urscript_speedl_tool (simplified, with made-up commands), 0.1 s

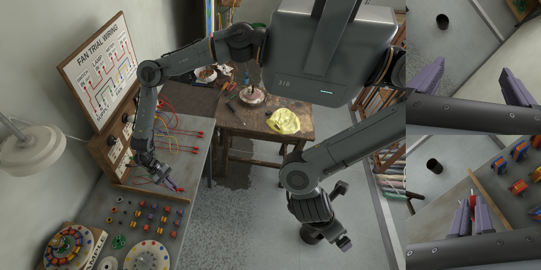R -176 964 505, 55 77 -31, -61 11 -79, 12. L 322 653 205, 52 85 2, 39 -22 -89, 94. Camera 1040, -3 76 65, 100 4 0

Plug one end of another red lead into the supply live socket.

right: speedl(in_tool([0.001, 0.017, -0.103, -0.52, -0.30, 1.23]), a=5)
right: rq_move(255)
left: speedl(in_tool([0.000, 0.000, 0.000, 0.00, 0.00, 0.00]), a=5)
left: rq_move(0)
